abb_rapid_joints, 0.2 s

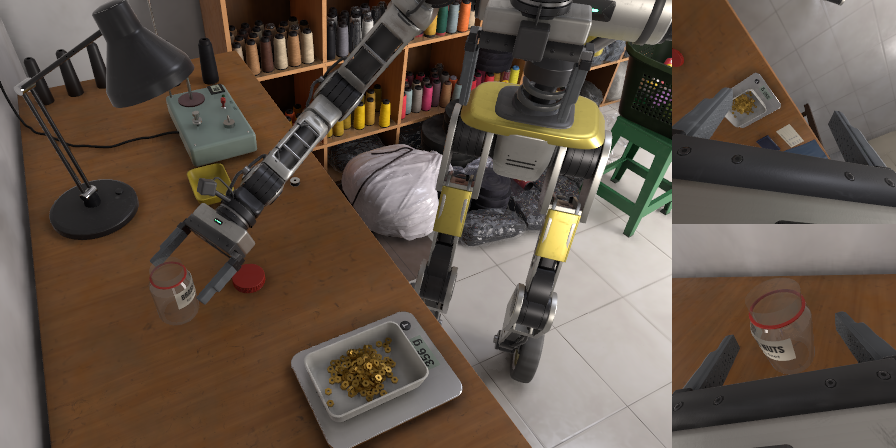R joints 9 35 -1 77 -2 -22 -140, 574 -501 68, 88 -32 -34, -35 -94 0, 110. L joints 114 2 -84 76 -68 102 -102, 399 -58 388, 0 0 -100, 0 100 0, 110. Torso joints 415. Camera 1031 -75 742, -68 -23 -69, -33 94 1
T_ROB_R: MoveAbsJ [8.7,34.7,-1.2,77.3,-2.4,-22.3,-140.4], vmax, fine, tool0;
T_ROB_R: g_MoveTo 110.0;
T_ROB_L: MoveAbsJ [114.0,1.9,-84.2,76.1,-67.8,101.6,-102.2], vmax, fine, tool0;
T_ROB_L: g_MoveTo 110.0;
Set_torso [414.8];

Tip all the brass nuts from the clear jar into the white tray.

T_ROB_R: MoveAbsJ [-0.2,36.8,2.5,90.7,-2.2,-28.5,-138.1], vmax, fine, tool0;
